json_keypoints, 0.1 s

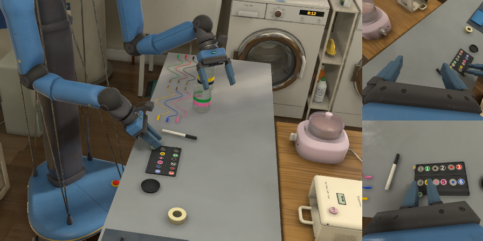R 516 -6 47, 45 51 -74, 72 -69 -4, 24. L 548 258 190, 67 -26 -69, -36 -93 0, 94. Camera 1404 -853 967, -56 61 -56, 71 70 6
{"right": {"points": [461.7, -66.9, 135.6, 499.8, 9.1, 48.2, 531.4, -21.0, 46.6]}, "left": {"points": [467.4, 288.9, 273.6, 527.9, 204.9, 190.2, 568.8, 311.3, 190.7]}}

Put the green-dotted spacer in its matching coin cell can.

{"right": {"points": [450.5, -60.0, 132.0, 485.3, 13.9, 41.4, 516.8, -16.2, 39.5]}}
